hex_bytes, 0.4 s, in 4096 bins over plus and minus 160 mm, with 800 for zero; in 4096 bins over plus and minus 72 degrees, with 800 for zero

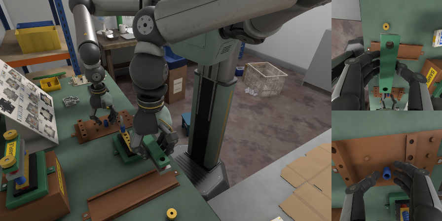R -274 563 711, 0 100 0, 88 0 48, 30, tips 0 -25 145, 23 24 146, 0 23 147, -23 23 146. L -31 397 368, 1 100 0, -87 1 -49, 25, tips 0 22 145, 23 -21 145, 0 -21 146, -23 -21 146. Base. Camera 600, 0 58 81, 100 0 0

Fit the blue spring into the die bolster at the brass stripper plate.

8097FC808800800800E0A8008297F38007EE8018007EF8008007EF801800800800800800800EA3800800800800800800800800800800800800800800800
